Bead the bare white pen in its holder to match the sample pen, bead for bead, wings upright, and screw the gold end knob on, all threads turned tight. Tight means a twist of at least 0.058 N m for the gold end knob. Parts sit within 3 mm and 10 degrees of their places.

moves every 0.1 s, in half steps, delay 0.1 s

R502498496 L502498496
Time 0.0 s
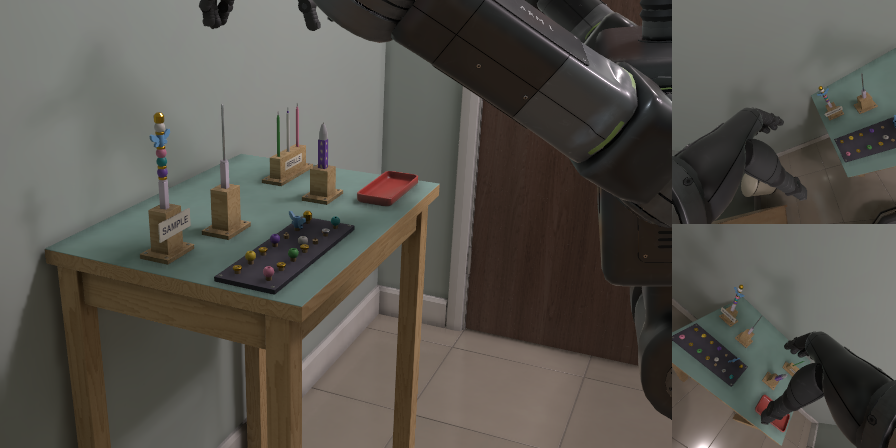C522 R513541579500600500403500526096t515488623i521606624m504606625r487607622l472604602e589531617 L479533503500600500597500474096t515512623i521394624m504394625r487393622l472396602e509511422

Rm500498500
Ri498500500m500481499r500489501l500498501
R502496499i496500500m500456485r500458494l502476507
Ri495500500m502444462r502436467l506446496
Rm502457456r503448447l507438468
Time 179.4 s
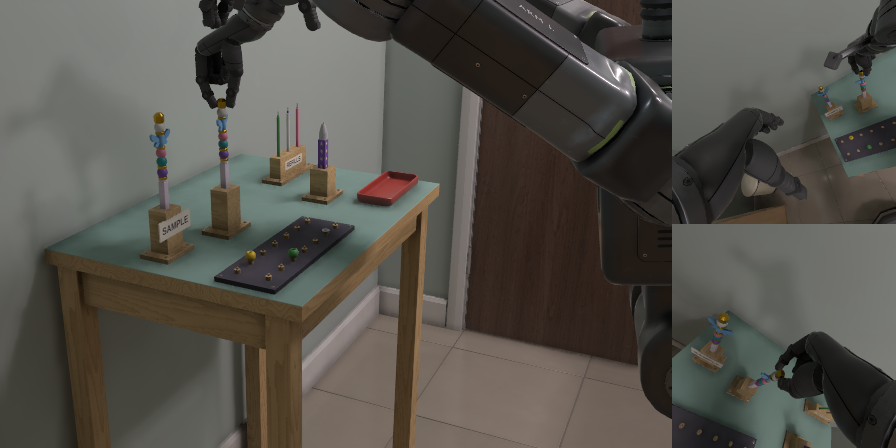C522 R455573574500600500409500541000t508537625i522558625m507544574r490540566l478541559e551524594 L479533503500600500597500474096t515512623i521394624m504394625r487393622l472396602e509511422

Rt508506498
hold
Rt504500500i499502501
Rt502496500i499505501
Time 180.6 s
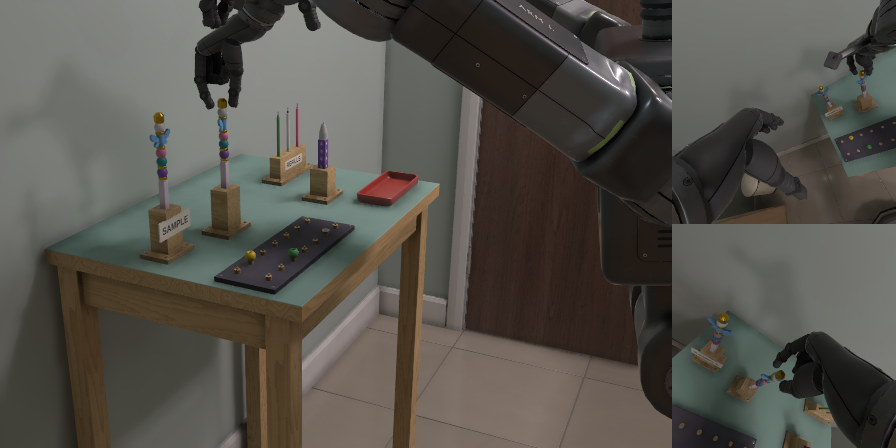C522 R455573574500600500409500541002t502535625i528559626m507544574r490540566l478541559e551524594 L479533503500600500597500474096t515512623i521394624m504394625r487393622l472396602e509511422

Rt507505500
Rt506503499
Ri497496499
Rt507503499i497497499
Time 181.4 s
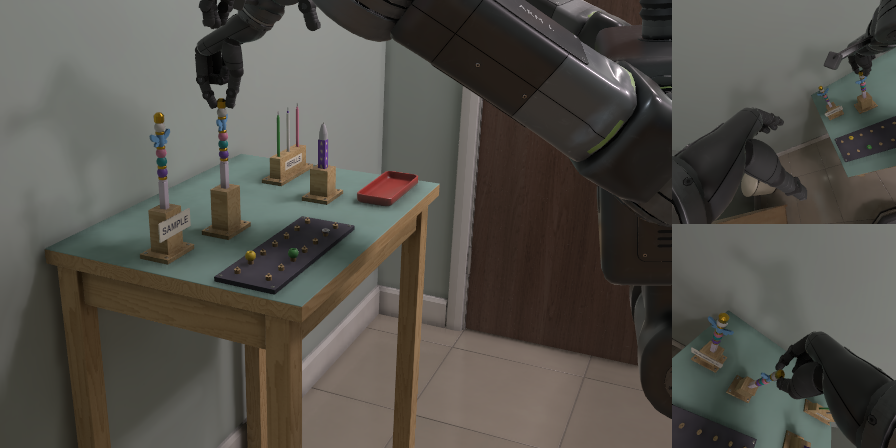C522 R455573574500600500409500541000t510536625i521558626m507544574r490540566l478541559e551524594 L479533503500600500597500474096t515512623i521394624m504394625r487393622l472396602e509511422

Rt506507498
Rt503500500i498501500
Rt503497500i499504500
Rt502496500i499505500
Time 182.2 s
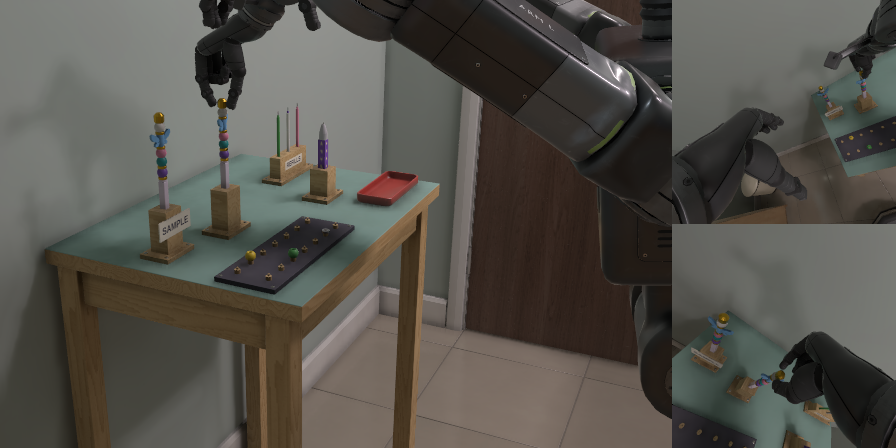C522 R455573574500600500409500541009t514530625i516565626m507544574r490540566l478541559e551524594 L479533503500600500597500474096t515512623i521394624m504394625r487393622l472396602e509511422

Rt493507500i508494500
Rt499507499i501493499
Rt505508499i497492499
Rt506508499i495492498
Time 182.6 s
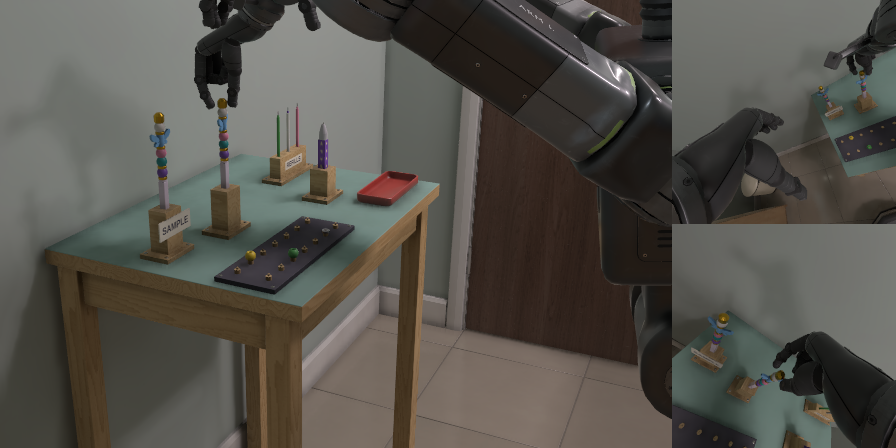C522 R455573574500600500409500541000t503537625i528559626m507544574r490540566l478541559e551524594 L479533503500600500597500474096t515512623i521394624m504394625r487393622l472396602e509511422

Rt506504500i497495499
Rt506503500i497496499
Rt507503499i497497498
Rt507503499i496497498
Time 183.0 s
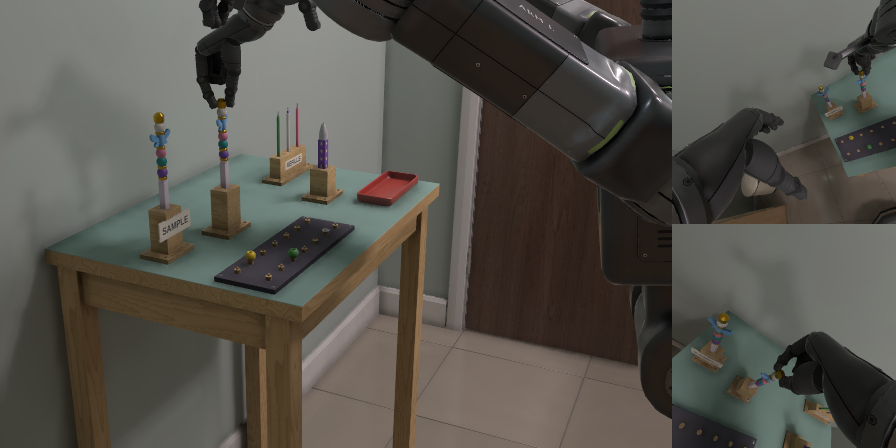C522 R455573574500600500409500541000t506539625i524556626m507544574r490540566l478541559e551524594 L479533503500600500597500474096t515512623i521394624m504394625r487393622l472396602e509511422

Rt508503498i496497498
Rt508504498i495496498
Rt508505498i495495498
Rt508506498
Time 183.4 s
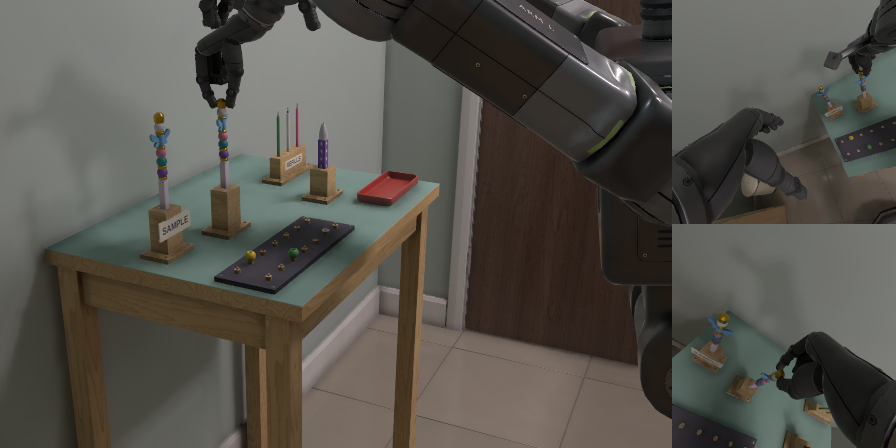C522 R455573574500600500409500541001t510536625i520559625m507544574r490540566l478541559e551524594 L479533503500600500597500474096t515512623i521394624m504394625r487393622l472396602e509511422

hold
Rt503499500i499503501
R502498499t501496500i499505501
Rt500496500i499505500
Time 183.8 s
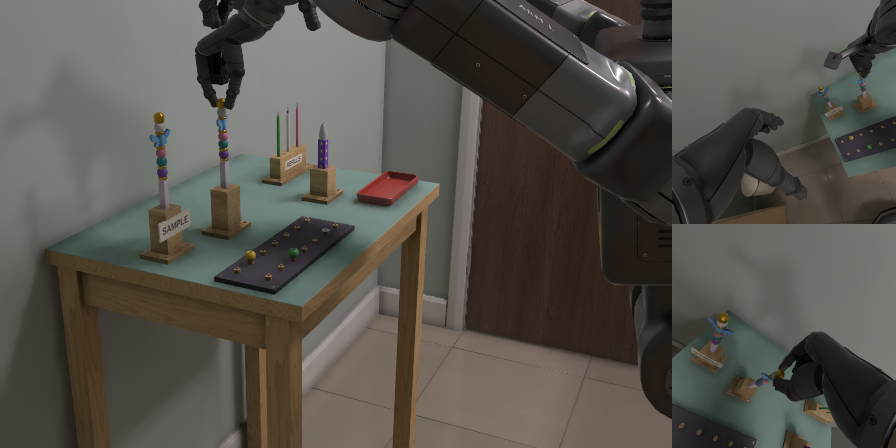C522 R455573574500600500409500541003t516534625i516560625m507544574r490540566l478541559e551524594 L479533503500600500597500474096t515512623i521394624m504394625r487393622l472396602e509511422

Rt496497500i504503500
Rt490501500i509500500
Rt487505500i512496500
Rt490507500i509494500
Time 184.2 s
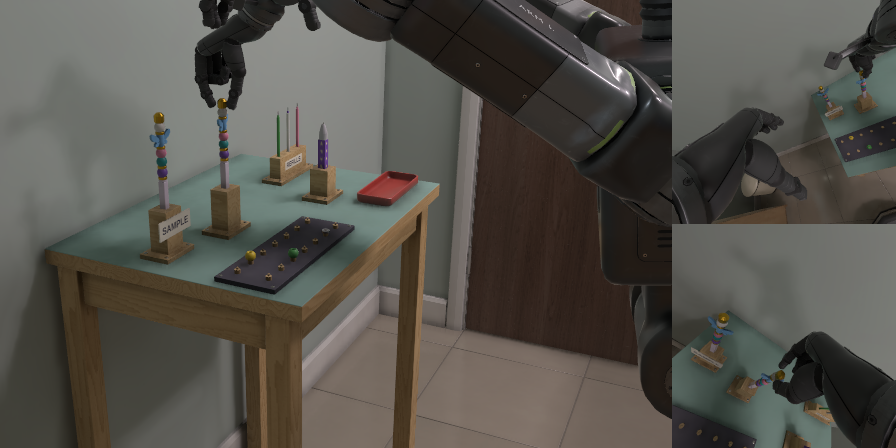C522 R455573574500600500409500541009t512530625i519565626m507544574r490540566l478541559e551524594 L479533503500600500597500474096t515512623i521394624m504394625r487393622l472396602e509511422

Rt496507499i503493499
Rt503508499i498492498
Rt507508499i496492498
Rt507504500
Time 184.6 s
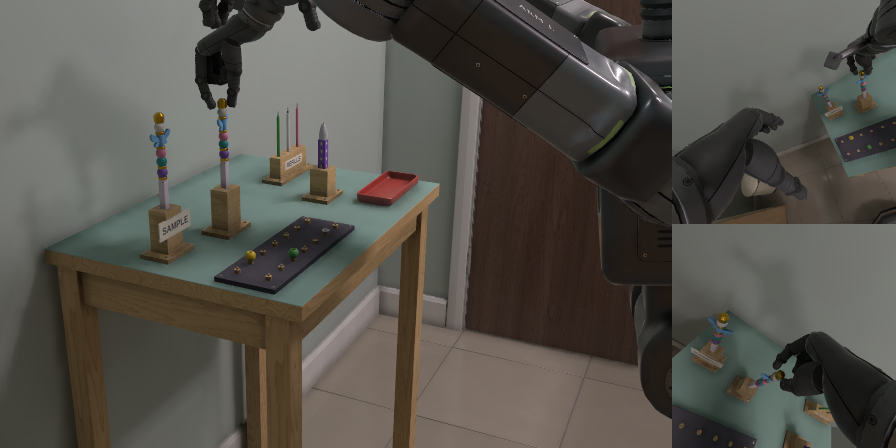C522 R455573574500600500409500541000t503538624i527557625m507544574r490540566l478541559e551524594 L479533503500600500597500474096t515512623i521394624m504394625r487393622l472396602e509511422

Ri497496499
Rt506503500i497497499
Rt507503499i496497498
Rt508504498i496497498
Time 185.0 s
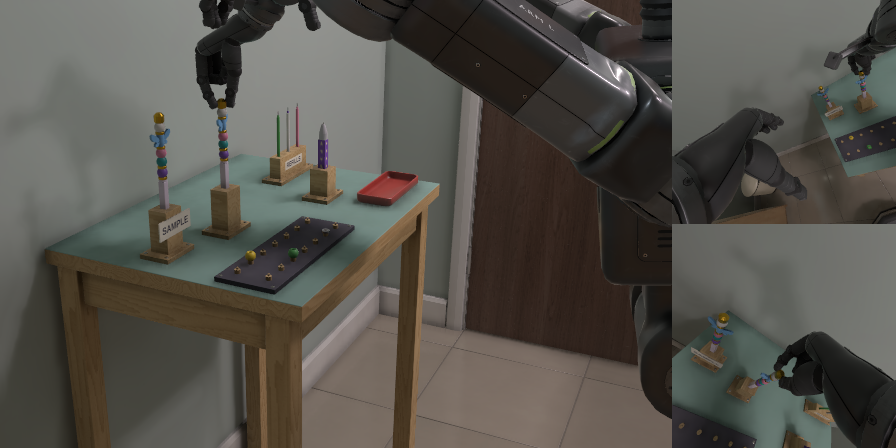C522 R455573574500600500409500541000t506538625i524556626m507544574r490540566l478541559e551524594 L479533503500600500597500474096t515512623i521394624m504394625r487393622l472396602e509511422

Rt508504498i495496498
Rt508505498i495496498
Rt508506498
Rt507507498
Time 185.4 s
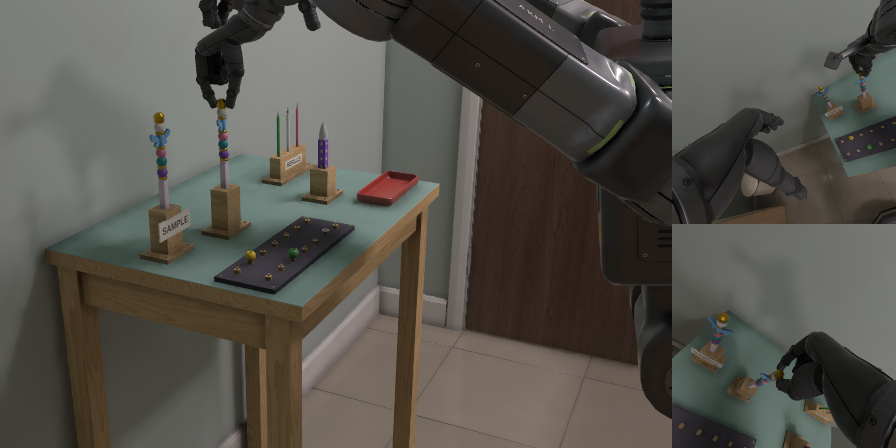C522 R455573574500600500409500541001t511535625i518559625m507544574r490540566l478541559e551524594 L479533503500600500597500474096t515512623i521394624m504394625r487393622l472396602e509511422

Rt504499500i499501500
Rt502496500i499504500
Rt502495500i499505500
Rt498497500i501504500
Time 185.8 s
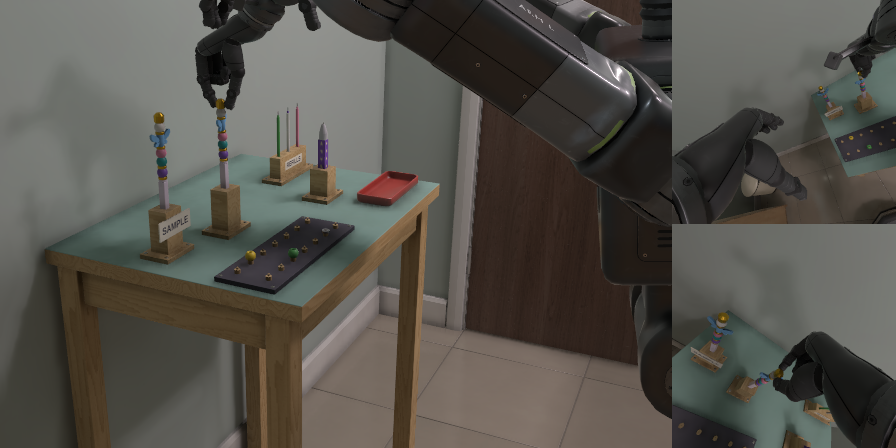C522 R455573574500600500409500541005t515533625i516561625m507544574r490540566l478541559e552524594 L479533503500600500597500474096t515512623i521394624m504394625r487393622l472396602e509511422

Rt492499500i506501500
Rt488503500i511497500
Rt488506500i511494500
Rt493507500i506494500
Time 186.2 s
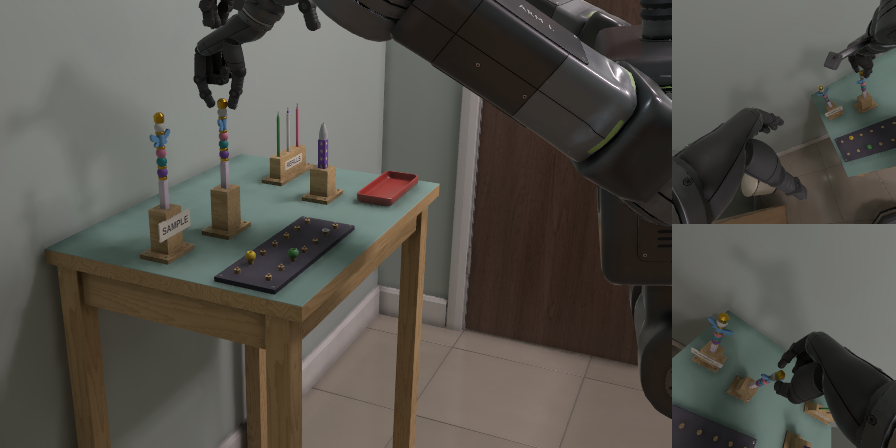C522 R455573574500600500409500541008t509531625i521564625m507544574r490540566l478541559e551524594 L479533503500600500597500474096t515512623i521394624m504394625r487393622l472396602e509511422

Rt500508499i500493499
Rt506509499i496492499
Rt507508499i496492499
Rt506503500i497496499
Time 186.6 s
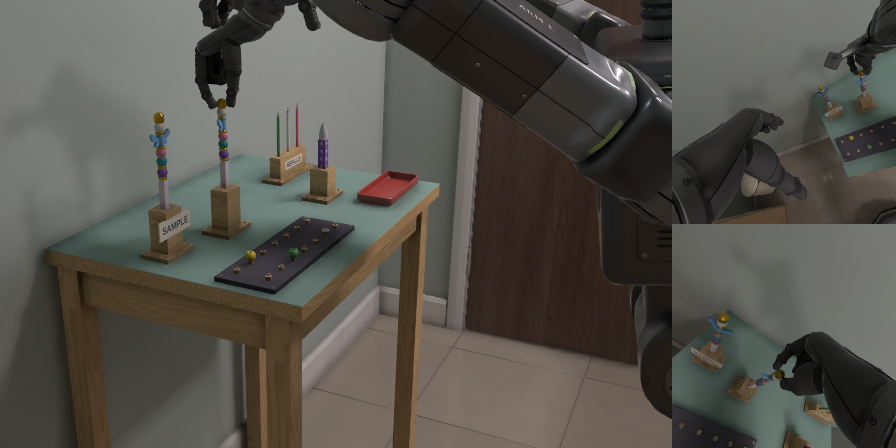C522 R455573574500600500409500541000t504540624i526556625m507544574r490540566l478541559e551524594 L479533503500600500597500474096t515512623i521394624m504394625r487393622l472396602e509511422

Rt506503500i497497499
Rt507503499i497497498
Rt507503499i496497498
Rt508504498i496497498
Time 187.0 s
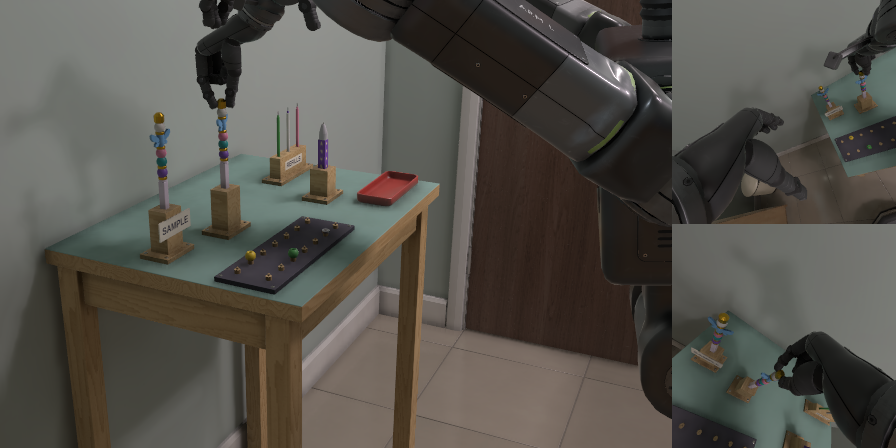C522 R455573574500600500409500541000t507538625i523557626m507544574r490540566l478541559e551524594 L479533503500600500597500474096t515512623i521394624m504394625r487393622l472396602e509511422

Rt508504498i495496498
Rt508505498i495495498
Rt508506498
hold
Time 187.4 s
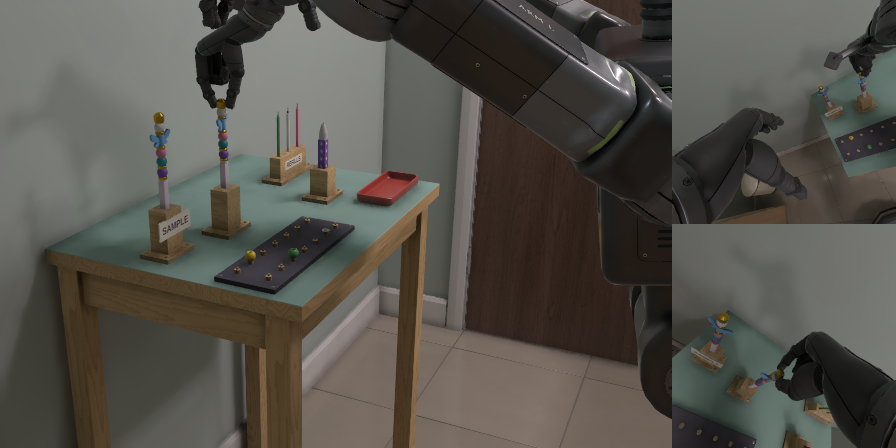C522 R455573574500600500409500541002t512535625i517559625m507544574r490540566l478541559e551524594 L479533503500600500597500474096t515512623i521394624m504394625r487393622l472396602e509511422

Rt503498500i500503500
Rt501495500i499506500
Rt499496500i500505500
Rt494498500i504503500
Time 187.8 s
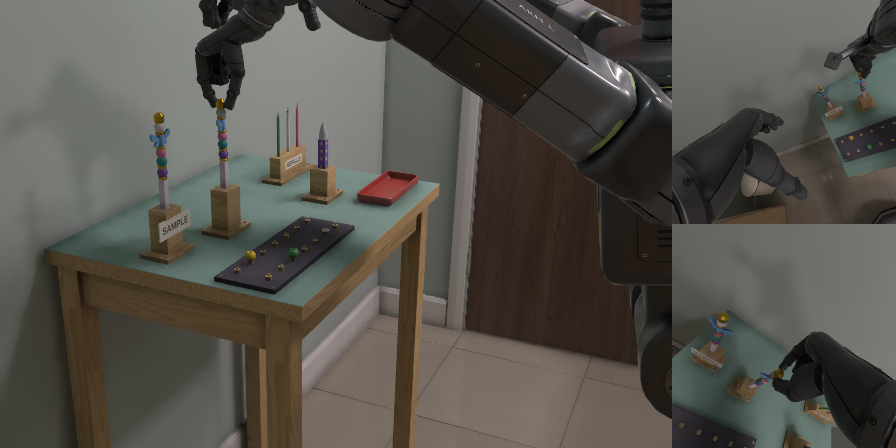C522 R455573574500600500409500541005t516533625i515562625m507544574r490540566l478541559e551524594 L479533503500600500597500474096t515512623i521394624m504394625r487393622l472396602e509511422

Rt489502500i510499500
Rt487505500i512495500
Rt491507500i508494500
Rt498507500i502493500
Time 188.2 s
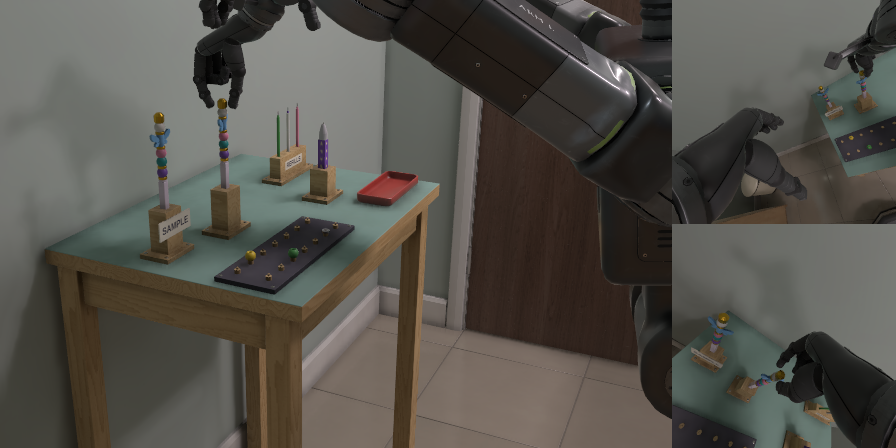C522 R455573574500600500409500541007t506532625i524563625m507544574r490540566l478541559e551524594 L479533503500600500597500474096t515512623i521394624m504394625r487393622l472396602e509511422

Rt504508499i497492499
Rt507508499i496492498
Rt507504500i497495499
Rt506503500i497496499
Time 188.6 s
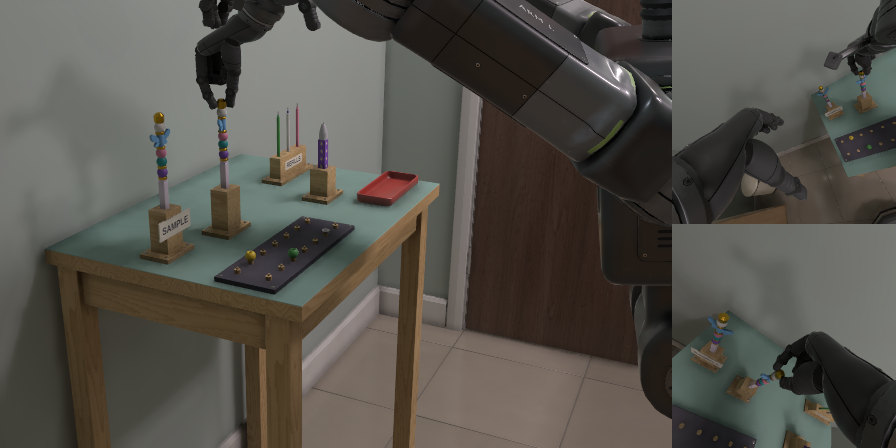C522 R455573574500600500409500541000t505539625i525556625m507544574r490540566l478541559e551524594 L479533503500600500597500474096t515512623i521394624m504394625r487393622l472396602e509511422

Rt506503499i497497499
Rt507503498i496497498
Rt508504498i496497498
Rt508504498i495496498
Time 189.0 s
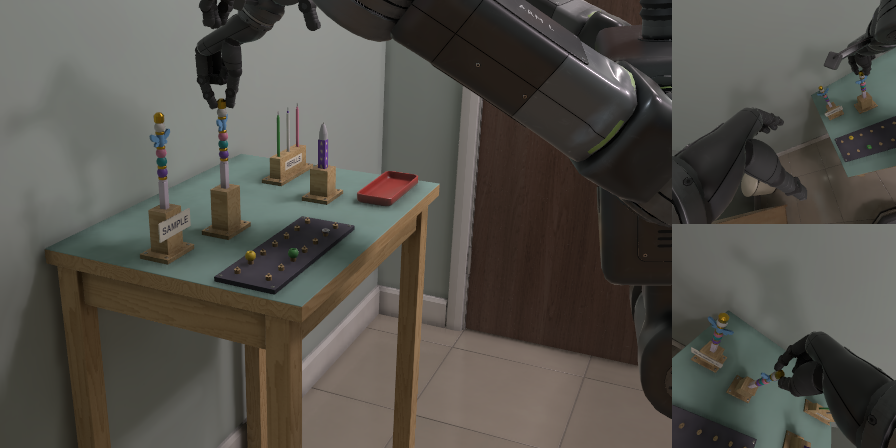C522 R455573574500600500409500541000t507537625i523557626m507544574r490540566l478541559e551524594 L479533503500600500597500474096t515512623i521394624m504394625r487393622l472396602e509511422

Rt508505498i495496498
Rt508506498
hold
Rt503499500i499502500
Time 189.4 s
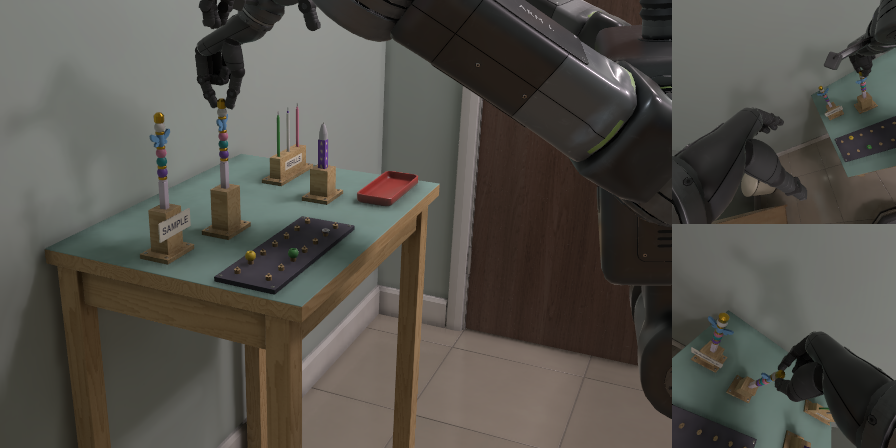C522 R455573574500600500409500541002t513534624i516560625m507544574r490540566l478541559e551524594 L479533503500600500597500474096t515512623i521394624m504394625r487393622l472396602e509511422

Rt502496500i499505500
Rt501496500i499505500
Rt497497500i503503500
Rt491500500i508500500
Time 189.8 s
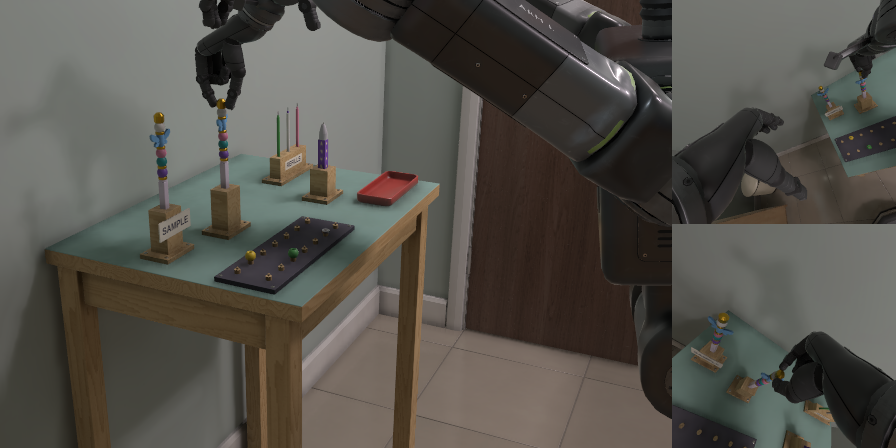C522 R455573574500600500409500541007t516531625i515563625m507544574r490540566l478541559e551524594 L479533503500600500597500474096t515512623i521394624m504394625r487393622l472396602e509511422

Rt487504500i511496500
Rt488506500i510495500
Rt495507500i505494500
Rt502508499i499493499
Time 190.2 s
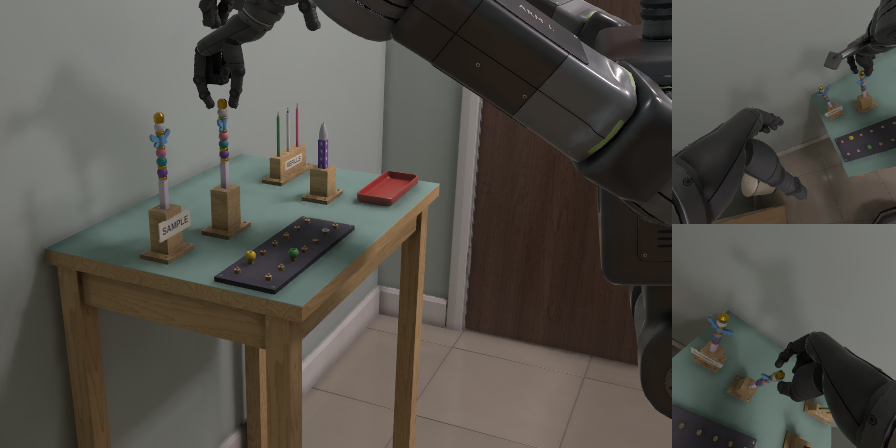C522 R455573574500600500409500542005t504533625i526561626m507544574r490540566l478541559e551524594 L479533503500600500597500474096t515512623i521394624m504394625r487393622l472396602e509511422

Rt507509499i496491498
Rt508505500i496494499
Rt506503500i497496499
Ri497497499
